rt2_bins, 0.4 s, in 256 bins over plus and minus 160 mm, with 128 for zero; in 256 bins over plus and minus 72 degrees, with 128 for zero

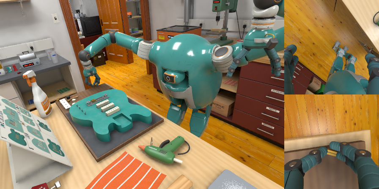R 298 -568 900, -19 -18 -97, -94 33 12, 9, tips 0 -16 145, 12 4 145, -12 15 147. L 287 380 1134, 0 1 -100, 50 -87 -1, 126, tips 0 75 145, 12 -74 147, -12 -74 147. Base. Camera 959 438 1397, -67 -57 -48, -60 79 -11

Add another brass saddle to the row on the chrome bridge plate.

0 135 137 167 128 128 122 255 128 128 128 128 128 129 128 129 128 128 128 128 128 128 128 0 128 128 128 128 128 128 128 128 128 128 128 128
